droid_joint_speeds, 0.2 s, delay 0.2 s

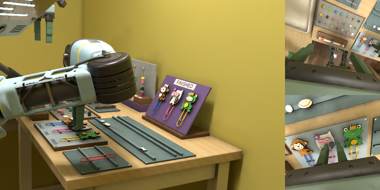R joints 145 40 -91 124 -73 91 -90, 416 -139 27, 0 1 -100, -11 -99 -1, 22. L joints 168 38 -84 96 128 -115 68, 426 193 264, 0 0 -100, 0 -100 0, 110. Torso joints 235. Base. Camera -38 -1115 346, 57 80 -20, 82 -57 5

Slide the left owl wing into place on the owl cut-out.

[0.06, -0.21, 0.00, 0.01, 0.07, -0.07, 0.80, 0.80, 0.00, 0.00, 0.00, 0.00, 0.00, 0.00, 0.00, 0.00, 0.000, 0.000, 0.000, 0.00]
